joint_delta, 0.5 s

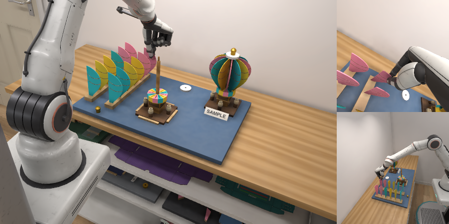R joints 2 32 89 -20 26 16, 791 -22 1017, 0 3 -100, 97 -23 0, 0, tips 21 55 177, 24 72 178, 9 61 99, -14 57 89, -30 56 80. Torso joints 589. Base. Camera -405 -441 1613, 78 21 -59, 30 -95 5

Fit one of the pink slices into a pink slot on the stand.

R500479486506540472500t501513496i501494497m501500492r500501493l500502494 B500500500
